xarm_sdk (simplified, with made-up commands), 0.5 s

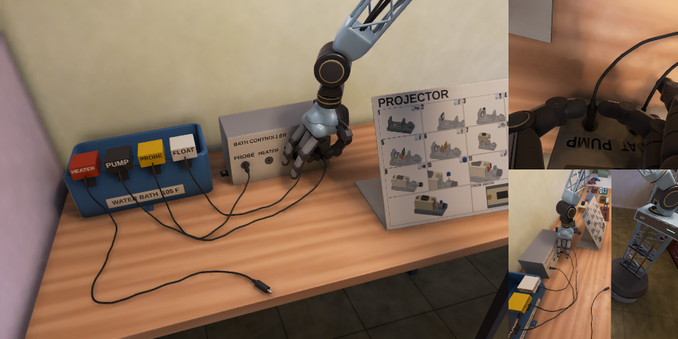R 674 -316 58, 10 -7 -99, 67 74 1, 13, tips 0 -20 157, 30 95 176, 0 16 160, -30 95 176. Camera 403 504 617, 42 -71 -56, -88 -47 -7
arm.set_servo_cartesian([673.6, -315.7, 58.5, 179.3, 6.8, 137.6])
arm.set_gripper_position(70)
arm.move_thumb(0.0, -20.1, 157.5)
arm.move_index(30.3, 94.7, 176.1)
arm.move_middle(0.0, 15.8, 159.7)
arm.move_ring(-30.3, 94.7, 176.0)

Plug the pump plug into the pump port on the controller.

arm.set_servo_cartesian([668.7, -309.7, 50.3, 182.2, 6.8, 137.2])
arm.set_gripper_position(95)
arm.move_thumb(0.0, -21.7, 157.5)
arm.move_index(30.3, 119.0, 161.4)
arm.move_middle(0.0, 18.2, 159.3)
arm.move_ring(-30.3, 115.8, 163.8)
